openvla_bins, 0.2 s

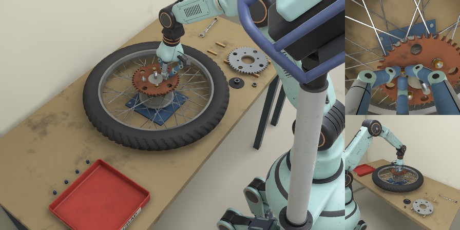R -18 -153 1382, -9 66 75, -98 7 -17, 8, tips 0 -12 146, 11 7 146, -10 6 147. Base. Camera 1083, -1 -66 -75

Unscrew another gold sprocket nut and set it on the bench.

128 128 128 135 70 62 0 128 128 128 128 128 128 128 128 128 128 128 128
